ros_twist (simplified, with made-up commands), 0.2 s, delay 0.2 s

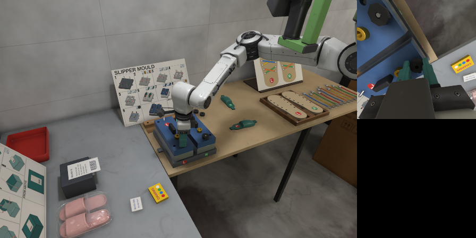R 597 463 90, 0 0 -100, -94 34 0, 29. Base. Camera -56 762 717, 75 -32 -58, -39 -92 1

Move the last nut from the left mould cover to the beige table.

twist: {linear: {x: 0.083, y: -0.109, z: 0.055}, angular: {x: 0.01, y: -0.01, z: -0.92}}
gripper: {position: 0.020}
cmd_vel: {linear: {x: 0.000, y: 0.000}, angular: {z: 0.00}}
